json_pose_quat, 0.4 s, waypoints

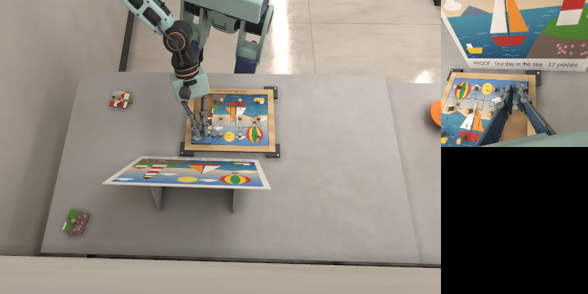R 457 123 49, 43 34 -84, 63 -78 0, 10. Base. Camera 775 331 895, -32 -15 -94, -39 92 -1
{"arm": {"position": [0.457, 0.123, 0.049], "rotation": [0.095, -0.903, -0.319, -0.271], "gripper": 0.010}, "base": [0.000, 0.000, 0.000]}

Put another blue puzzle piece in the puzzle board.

{"arm": {"position": [0.458, 0.123, 0.053], "rotation": [0.094, -0.904, -0.319, -0.270], "gripper": 0.000}}
